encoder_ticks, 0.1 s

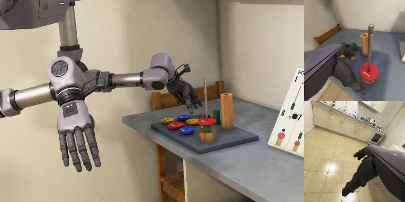R joints -27 7 129 -32 -81 81, 307 -393 229, 24 -2 -97, 28 -96 9, 96, tips 15 -12 123, 26 105 124, 5 106 125, -16 106 122, -40 102 103. L joints -6 -1 98 -36 -70 100, 437 356 143, 39 -7 -92, -7 -100 5, 96, tips 15 12 123, 26 -104 125, 5 -105 125, -11 -40 66, -27 -38 59. Torso joints 790. Base. Camera 702 -1441 623, -22 95 -24, 97 21 -7
1746,2126,3511,1679,1126,2970,96,15,-12,123,26,105,124,5,106,125,-16,106,122,-40,102,103,1975,2034,3163,1637,1246,3186,96,15,12,123,26,-104,125,5,-105,125,-11,-40,66,-27,-38,59,790,0,0,2048

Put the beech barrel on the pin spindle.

1746,2125,3511,1679,1127,2969,96,15,-12,123,26,105,124,5,106,125,-16,106,122,-40,102,103,1976,2075,3193,1686,1233,3149,83,15,2,124,25,-94,125,5,-93,125,-11,-40,66,-27,-38,60,790,0,0,2048
